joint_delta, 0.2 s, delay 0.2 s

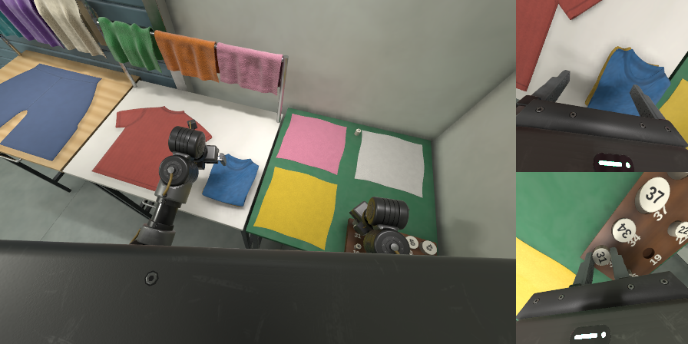R joints -17 16 -11 121 26 -98 44, 311 -330 838, 9 -12 -99, -81 -59 0, 30. L joints 9 2 -14 106 2 -98 12, 505 195 903, 29 0 -96, 0 -100 0, 110. Torso joints 886. Base. Camera 115 2 1563, 48 2 -88, 4 -100 0

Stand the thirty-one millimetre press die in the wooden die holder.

R500497502496501504497511 B500500500
